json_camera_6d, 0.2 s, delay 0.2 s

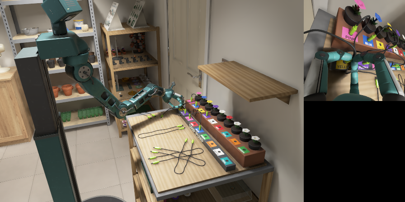R 204 21 1633, 85 51 12, -6 31 -95, 2, tips 0 -16 137, 4 2 139, -7 4 138. Base. Camera 808, -5 -90 -43
{"arm": {"position": [0.204, 0.021, 1.633], "rotation": [0.520, -0.800, -0.298, -0.059, 0.315, -0.947], "gripper": 0.002, "thumb": [0.000, -0.016, 0.137], "index": [0.004, 0.002, 0.139], "middle": [-0.007, 0.004, 0.138]}, "base": [0.000, 0.000, 0.000]}

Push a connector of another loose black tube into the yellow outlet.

{"arm": {"position": [0.201, 0.040, 1.640], "rotation": [0.533, -0.796, -0.287, -0.053, 0.307, -0.950], "gripper": 0.003, "thumb": [0.000, -0.006, 0.130], "index": [-0.012, -0.007, 0.125], "middle": [0.009, -0.005, 0.125]}, "base": [0.000, 0.000, 0.000]}
